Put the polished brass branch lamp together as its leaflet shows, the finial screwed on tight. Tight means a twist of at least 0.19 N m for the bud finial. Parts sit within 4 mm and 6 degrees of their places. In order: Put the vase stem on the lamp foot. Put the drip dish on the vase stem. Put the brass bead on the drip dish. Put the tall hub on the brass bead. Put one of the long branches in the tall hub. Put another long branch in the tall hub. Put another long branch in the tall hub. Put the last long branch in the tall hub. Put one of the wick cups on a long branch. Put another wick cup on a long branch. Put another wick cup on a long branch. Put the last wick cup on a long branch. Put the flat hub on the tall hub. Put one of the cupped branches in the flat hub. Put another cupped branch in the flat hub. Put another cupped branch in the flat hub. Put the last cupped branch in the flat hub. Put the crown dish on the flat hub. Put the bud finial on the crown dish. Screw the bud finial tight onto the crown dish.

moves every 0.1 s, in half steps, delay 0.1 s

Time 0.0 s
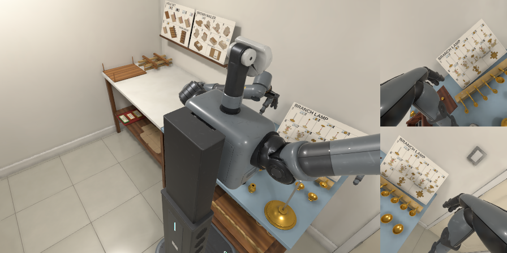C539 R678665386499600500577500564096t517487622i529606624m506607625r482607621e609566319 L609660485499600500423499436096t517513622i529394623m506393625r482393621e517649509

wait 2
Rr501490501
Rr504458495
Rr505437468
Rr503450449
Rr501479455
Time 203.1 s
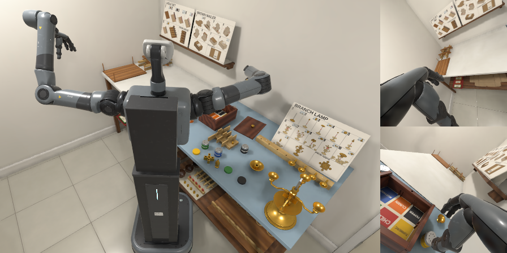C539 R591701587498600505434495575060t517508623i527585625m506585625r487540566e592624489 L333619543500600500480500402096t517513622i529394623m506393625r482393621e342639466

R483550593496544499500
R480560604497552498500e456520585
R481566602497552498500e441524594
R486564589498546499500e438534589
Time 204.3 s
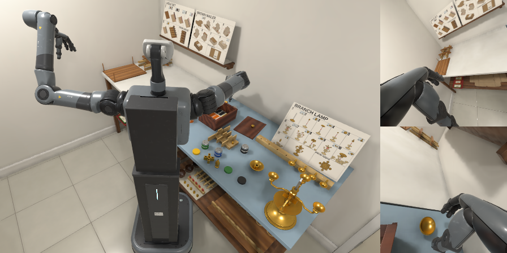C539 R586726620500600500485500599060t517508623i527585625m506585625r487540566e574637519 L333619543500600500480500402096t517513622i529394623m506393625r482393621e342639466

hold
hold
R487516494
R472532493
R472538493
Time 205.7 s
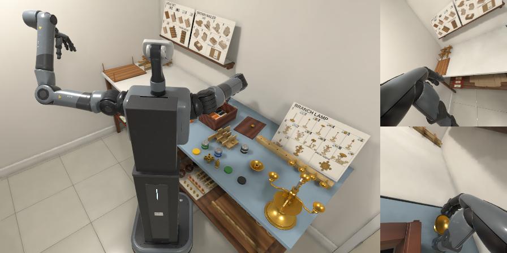C539 R580737618500600500485500599057t517510623i527583625m506583625r487540566e572641521 L333619543500600500480500402096t517513622i529394623m506393625r482393621e342639466

Rt500505500i500495500m500495500
Rt500504500i500495500m500495500
Rt500504500i500495500m500495500
Rt500504500i500495500m500495500
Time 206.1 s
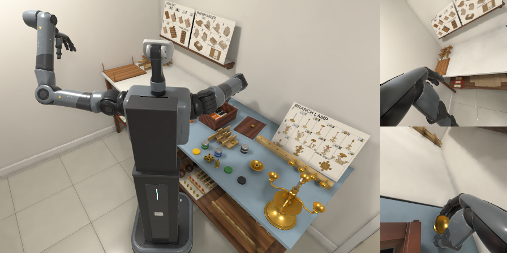C539 R581737618500600500485500599044t517516623i526577625m506577625r487540566e572641521 L333619543500600500480500402096t517513622i529394623m506393625r482393621e342639466

Rt500504500i500495500m500495500
Rt500504500i500495500m500495500
Rt500504500i500495500m500495500
Rt500504500i500495500m500495500
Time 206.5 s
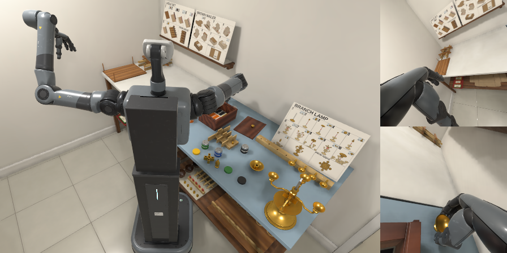C539 R581737618500600500485500599034t517520623i526571625m506570625r487540566e572641521 L333619543500600500480500402096t517513622i529394623m506393625r482393621e342639466

Rt500499500i500500499m500495500
Rt500506499i500497499m500497499
Rt502519496i499492498m500493497r500500498
Rt503529492i499487497m500489495r500500497
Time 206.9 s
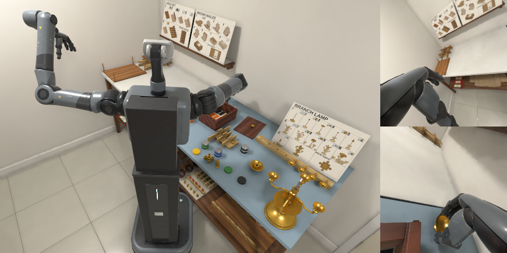C539 R581737619500600500485500599030t517522623i525568624m506567625r487540566e572641521 L333619543500600500480500402096t517513622i529394623m506393625r482393621e342639466

Rt502520495i499490498m500491496r500500497
Rt500511497i499491498m500489496r500500497
Rr500500497
Rt500513496i499491498m500488496r500500497
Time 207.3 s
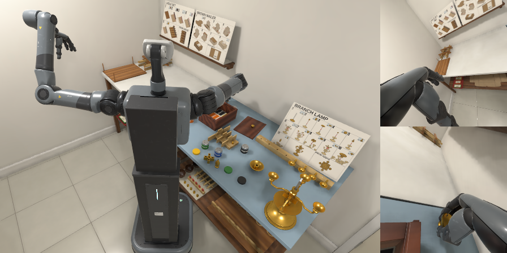C539 R581737619500600500485500599011t518534622i525561623m506563623r487540562e572641521 L333619543500600500480500402096t517513622i529394623m506393625r482393621e342639466

Rt500515495r500500497
hold
Rt501516494i499491497m500488495r500501498
Rt501517494r500501498
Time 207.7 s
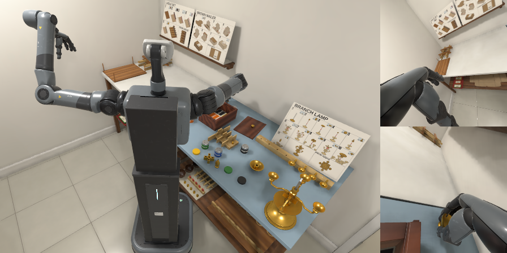C539 R581737619500600500485500599011t517533622i525560623m506562624r487541559e572641521 L333619543500600500480500402096t517513622i529394623m506393625r482393621e342639466

hold
R498498499t501518494i499491497r500501499
Rt501519493i499490497m500487494
Rr500501499
Rt501520493
hold
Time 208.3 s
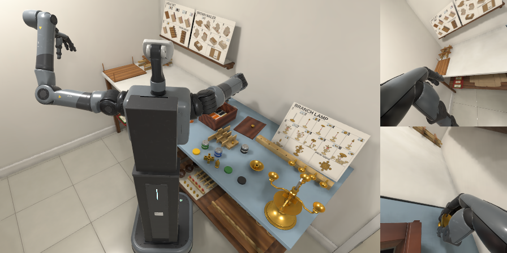C539 R580737618500600500485500599011t517533622i525560623m506562624r486542556e572641521 L333619543500600500480500402096t517513622i529394623m506393625r482393621e342639466

R501490498t502521492i499489496m500486494
R501474498t502522491m500486493
R500462500
R500458500e504468495
R501448488500498500500e509452489
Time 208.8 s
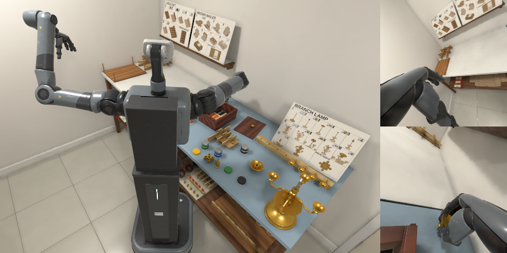C539 R580733618500600500485500599011t517534622i525560623m506562624r486542556e574637520 L333619543500600500480500402096t517513622i529394623m506393625r482393621e342639466

R503428467500496500500
R507412442500486500500
R509408421500470500500
R510410409498456499500
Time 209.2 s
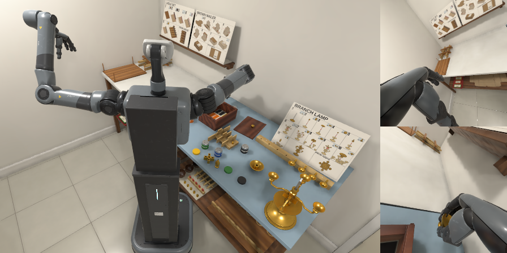C539 R581718612500600500480500598010t517534621i525560623m506561624r486542556e579624512 L333619544500600500480500402096t517513622i529394623m506393625r482393621e342639466

R512410407497450500500
R510412406497448500500
R509412405499448502500
R510412403499448502500
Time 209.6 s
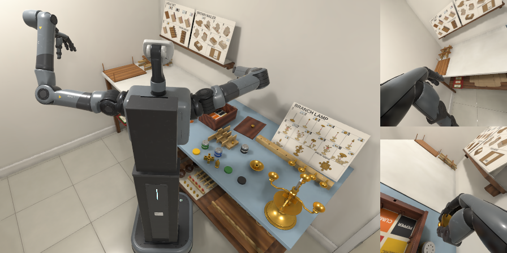C539 R583699592501600501448500586010t517534621i525560623m506561624r486542556e590619490 L333619543500600500480500402096t517513622i529394623m506393625r482393621e342639466

R511414402499448502500
R512418400497446500500
R514420399498446499500
R512424400500450500500
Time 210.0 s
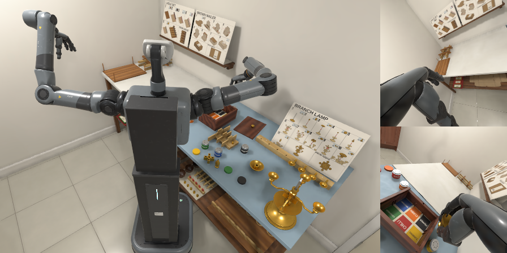C539 R585681571501600502420500560010t517534621i525560623m506561624r486542556e594617473 L333619543500600500480500402096t517513622i529394623m506393625r482393621e342639466

R513432403497454500500
R512446413497460500500e502510458
R511460427497466500500
R508476451497476500500
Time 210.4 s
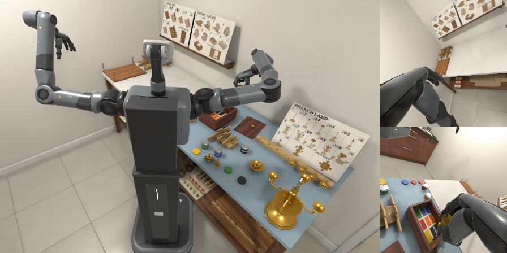C539 R587666551501600503405501530010t517534621i525560623m506561624r486542556e594618460 L333619543500600500480500402096t517513622i529394623m506393625r482393621e342639466

Rt501522492m500485493
R502498497
hold
hold
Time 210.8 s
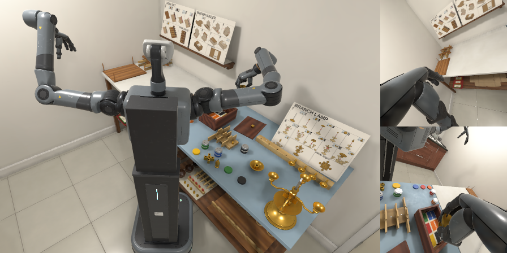C539 R588663545501600502402501520011t516533621i525560623m506562624r486542556e594619457 L333619543500600500480500402096t517513622i529394623m506393625r482393621e342639466

B500500497
B500500490
B500500480
R501500498 L502500501 B499500469
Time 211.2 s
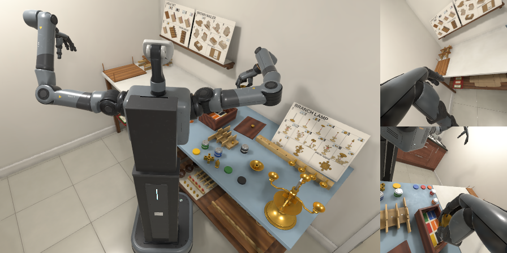C539 R589663544501600501402501521011t516533622i525559623m506562624r486542556e594619457 L333619544500600500479500402096t517513622i529394623m506393625r482393621e342639468

R502500497 B500500459
R504500495502500501500 L504498501 B500500450
B500500443
B500500436
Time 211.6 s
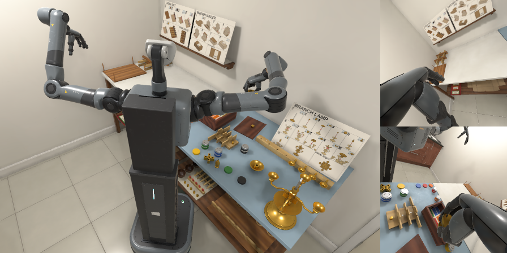C539 R600663529501600502405501532011t516533622i525559623m506562624r486542556e595619442 L346619559500600500468500405096t517513622i529394623m506393625r482393621e346639482

B501500431
R501498498 L500500500 B501500425
B501500421
B501500419
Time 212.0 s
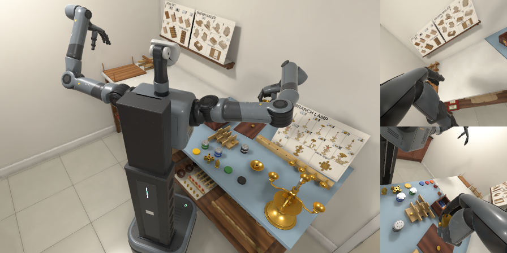C539 R615663500501600501414500551011t516533622i525559623m506562624r486542556e592619416 L373619582500600500450500414096t517513622i529394623m506393625r482393621e356639506

L501498498 B501500419
B501500419
B501500421
B501500424
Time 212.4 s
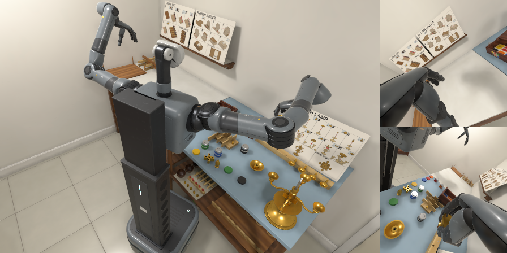C539 R624663464501600501428500570011t516533622i525559623m506562624r486542556e582619388 L409619602500600500430500428096t517513622i529394623m506393625r482393621e375639532

B501501428
B501501434
B501501442
R499498502t502521492m500484492 L497500500 B501501451
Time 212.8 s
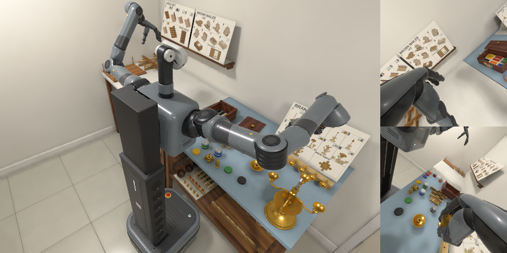C539 R625663430502600501445500584011t516533622i525559623m506562624r486542556e567619365 L445619611500600500416500445096t517513622i529394623m506393625r482393621e396639550

B501501459
B501501468
R500500503 L497502500 B501501478
R500500503 B501501489
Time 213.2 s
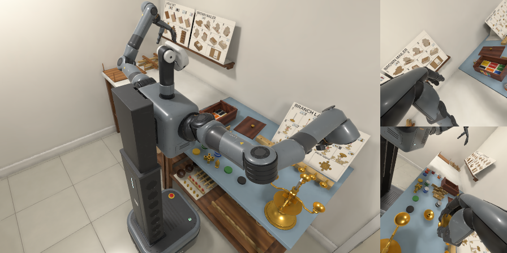C539 R623663411502600501456500590011t516533621i525559623m506561624r486542556e556619353 L465619613500600500410500455096t517513622i529394623m506393625r482393621e411639559

L494500501 B496501498
R498498503 L496500502 B484501504
B471501510
B466500517
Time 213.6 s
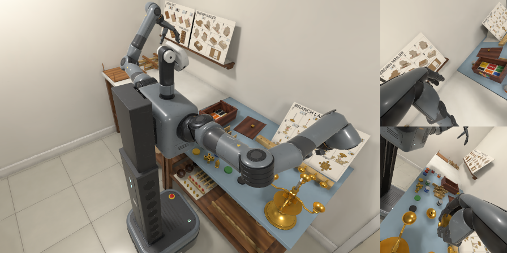C539 R620664405501600500460500591011t516533621i525559623m506561624r486542556e551619349 L471620613499600499409499459096t517513622i529394623m506393625r482393621e412639559

B471500520
hold
hold
hold
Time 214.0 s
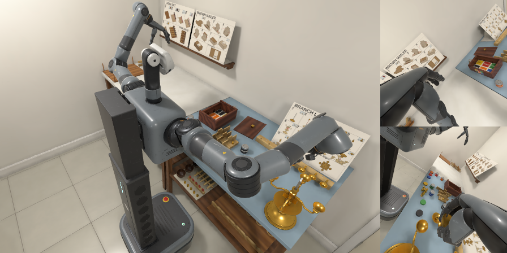C539 R609663399502600501458500591011t516533621i525559623m506561624r486542556e544619344 L455618603501600500410501457096t517513622i529394623m506393625r482393621e400639551

hold
hold
hold
L495498496
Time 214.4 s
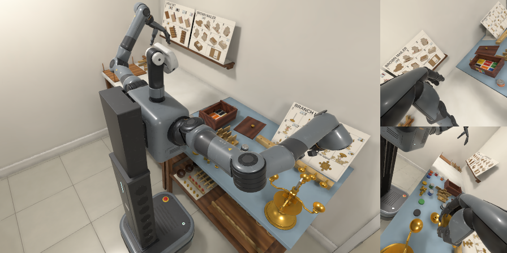C539 R612664404502600500456500590011t516533621i525559623m506561624r486542556e546619346 L455619606500600500410500456096t517513622i529394623m506393625r482393621e399639551

hold
hold
hold
R480498474500492500500
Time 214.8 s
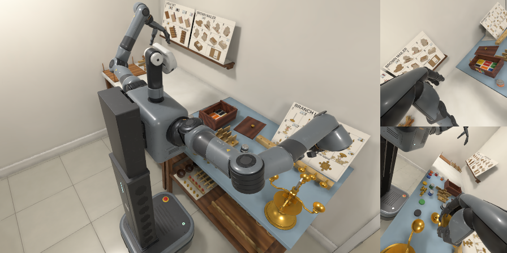C539 R611664403502600500456500590011t516533621i525559623m506561624r486542556e545619345 L455619606500600500410500456096t517513622i529394623m506393625r482393621e400639551

R464498449501482498500
R464510426501474498500
R472524412500472500500
R495546407500476500500
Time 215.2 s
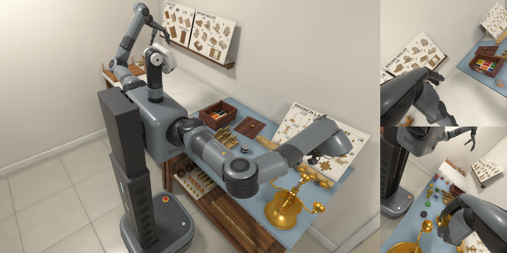C539 R606664394503600501446500584011t516533621i525559623m506561624r486542556e540621342 L455619605500600500410500456096t517513622i529394623m506393625r482393621e400639551

R513564409500484500500
R518576425499492502500
R514580450497498500500
R508574473
